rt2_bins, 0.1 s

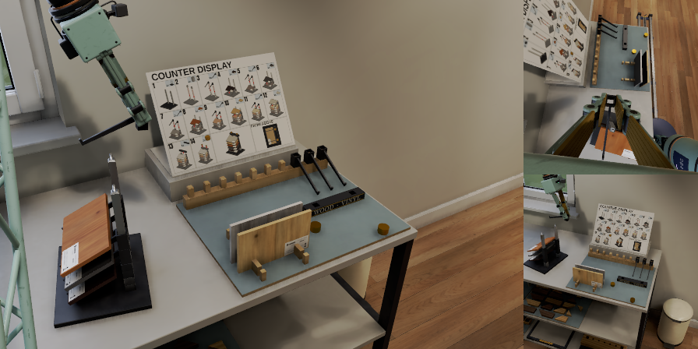R 657 -358 365, -4 -37 -93, -100 7 2, 22. Base. Camera -311 -94 809, 73 -44 -53, -50 -86 2

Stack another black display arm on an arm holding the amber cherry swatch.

0 125 144 128 122 126 122 241 128 128 128
